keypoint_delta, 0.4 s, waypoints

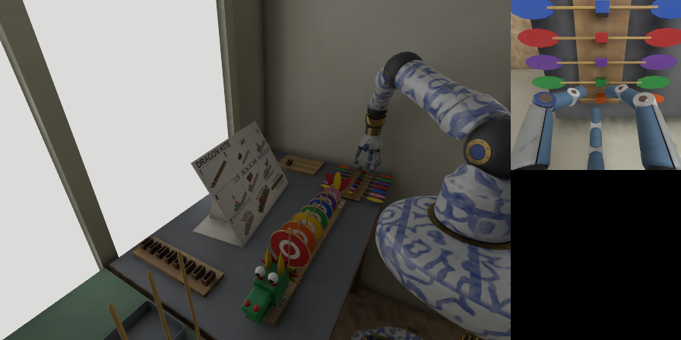R 456 539 1023, -4 100 -6, -43 3 90, 34, tips 0 -25 146, 21 12 147, -22 13 146. Base. Camera 592, -2 46 89, 100 4 0

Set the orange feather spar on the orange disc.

R498520511502500495498500503t500500500i500500500m500500500
